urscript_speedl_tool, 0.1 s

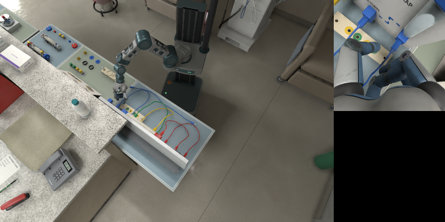R -406 1351 712, -14 84 -53, -78 24 58, 52, tips 0 -41 157, -16 0 125, 0 30 158, 23 0 95. Base. Camera 2247, -3 91 41, 100 3 0

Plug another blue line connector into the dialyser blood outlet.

speedl(in_tool([-0.130, 0.012, -0.137, -0.14, 0.15, 0.30]), a=5)
rq_move(172)
set_thumb([0.000, 0.000, 0.000])
set_index([0.000, 0.000, 0.000])
set_middle([0.000, 0.000, 0.000])
set_ring([0.000, 0.000, 0.000])
set_base([0.000, 0.000, 0.00])
